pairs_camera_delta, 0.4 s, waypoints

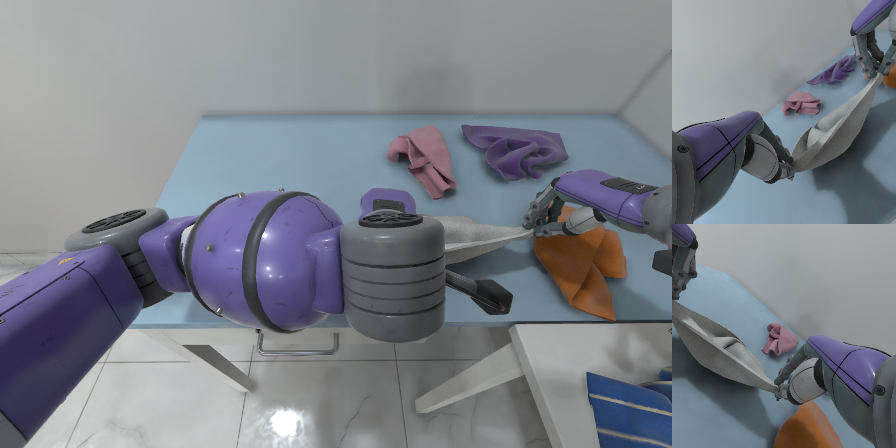R 307 4 431, -6 46 89, -29 -86 42, 0, tips 15 42 124, 22 55 126, 3 51 124, -13 47 122. L 74 28 409, 3 45 89, -15 89 -44, 0, tips 15 -37 125, 21 -51 126, 4 -51 126, -13 -47 122. Base. Head 0 52. Camera 1263, 0 -62 -78

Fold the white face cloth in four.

R: position x=-10 y=-53 z=-35 rotation rx=+5.3 ry=+0.7 rz=+3.1 thumb thumb_x=+4 thumb_y=+33 thumb_z=-17 index index_x=-3 index_y=-21 index_z=-9 middle middle_x=+1 middle_y=-8 middle_z=-4 ring ring_x=+0 ring_y=+0 ring_z=+0 | L: position x=-20 y=-61 z=-28 rotation rx=+5.1 ry=-1.2 rz=-2.6 thumb thumb_x=+4 thumb_y=-37 thumb_z=-18 index index_x=-2 index_y=+21 index_z=-10 middle middle_x=+0 middle_y=+9 middle_z=-5 ring ring_x=+0 ring_y=-1 ring_z=+0 | base forward=+0 left=+1 turn_left=+0.0 | head pan=+0.0 tilt=-0.1
